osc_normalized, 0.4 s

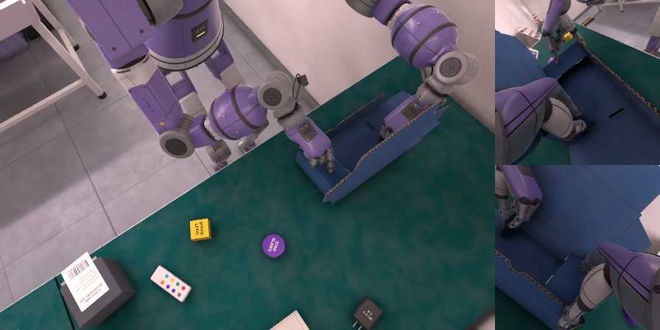R 478 35 72, 16 1 -99, 98 7 16, 60, tips 15 -5 125, 14 97 126, 6 45 65, -10 42 58. L 546 236 45, 4 0 -100, 5 100 0, 0, tips 17 -41 123, 17 -53 123, 6 -45 63, -10 -43 56. Base. Camera 673 -244 830, -36 16 -92, 61 79 -10

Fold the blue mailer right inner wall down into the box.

[-0.044, -0.074, -0.011, -0.012, 0.067, 0.284, -0.05, 0.002, 0.021, 0.001, 0.002, -0.021, 0.001, 0.000, 0.000, 0.000, 0.000, 0.000, 0.000, 0.000, 0.000, 0.000, 0.000, 0.000, 0.000, 1.00, 0.000, 0.000, 0.000, 0.000, 0.000, 0.000, 0.000, 0.000, 0.000, 0.000, 0.000, 0.000, 0.000, 0.000, 0.000]
